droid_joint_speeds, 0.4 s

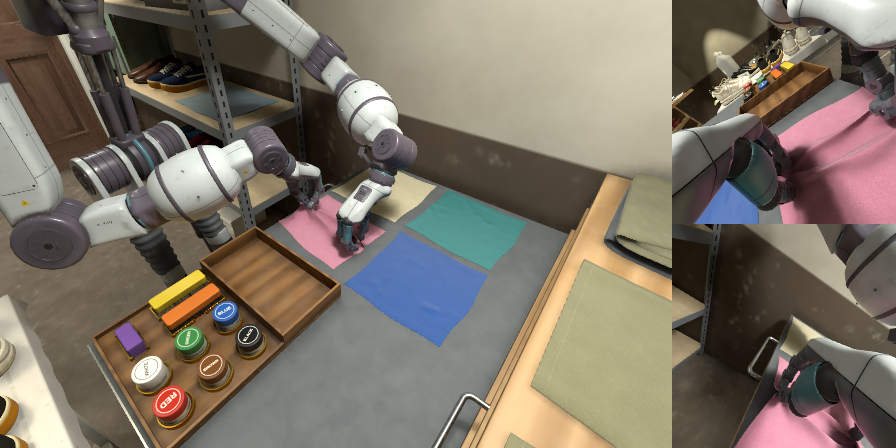R joints 14 11 -53 110 24 -70 -20, 333 201 45, 0 0 -100, 25 97 0, 0, tips 23 66 148, 30 81 153, 6 65 152. L joints 40 43 -57 91 86 -65 -77, 520 159 21, 2 0 -100, 24 97 1, 20, tips 22 -34 154, 30 -76 155, 6 -73 154. Torso joints 563. Base. Camera 804 -413 606, -39 66 -64, 87 50 -2

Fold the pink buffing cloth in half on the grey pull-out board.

[0.00, 0.00, 0.00, 0.00, 0.00, 0.00, 0.00, 1.00, 0.000, 0.000, 0.000, 0.000, 0.000, 0.000, 0.000, 0.000, 0.000, 0.00, 0.00, 0.00, 0.00, 0.00, 0.00, 0.00, 1.00, 0.000, -0.006, 0.001, 0.000, 0.015, 0.000, 0.000, 0.016, 0.000, 0.000, 0.000, 0.000, 0.000]
